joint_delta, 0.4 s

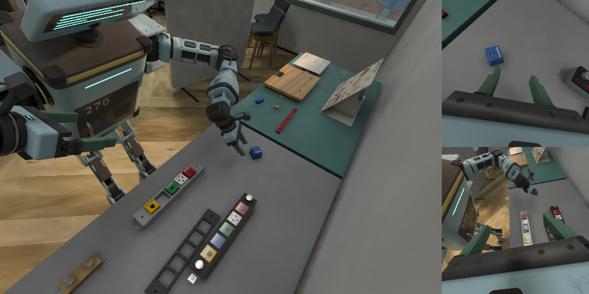R joints 96 50 -26 102 -54 95 -29, 423 -211 466, -4 83 -55, 100 7 3, 110. L joints 103 48 -96 111 -139 82 96, 565 276 110, 55 27 -79, 43 -90 0, 60. Torso joints 441. Base. Camera 811 -338 805, -34 58 -74, 80 59 10

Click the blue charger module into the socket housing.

R497501500501499499498500 L487466514356518589629500 T501
